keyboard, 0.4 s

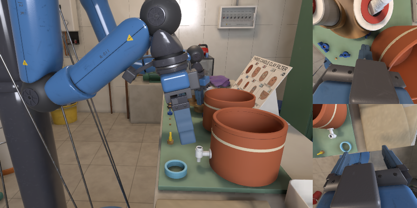R 58 196 415, 23 97 -2, -2 -2 -100, 94. L 200 321 941, 19 97 13, 77 -6 -63, 0. Base. Camera 1223, 0 33 94, 100 1 0

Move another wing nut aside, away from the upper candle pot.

L> a6 f7 s1 i7 e9 l9 z24 B -1 0 0.0
